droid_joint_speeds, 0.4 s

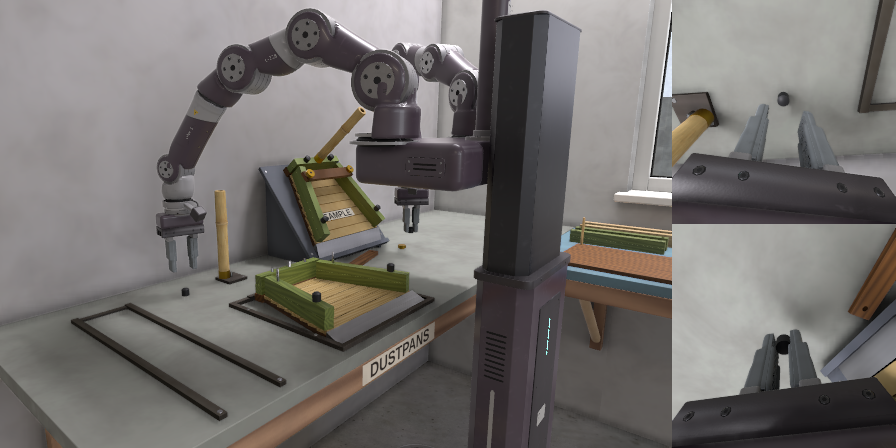R joints 23 58 10 127 1 -15 20, 298 -292 84, -1 0 -100, 70 71 -1, 16. L joints 21 58 37 49 0 35 -35, 505 360 76, 0 0 -100, 25 97 0, 36. Torso joints 823. Base. Camera -456 922 388, 64 -74 -20, -75 -66 0

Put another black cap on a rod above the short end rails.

[-0.94, -0.10, 0.07, 0.09, 0.00, -0.06, 0.94, 1.00, 0.00, 0.00, 0.00, 0.00, 0.00, 0.00, 0.00, 0.62, 0.000, 0.000, 0.000, 0.000]
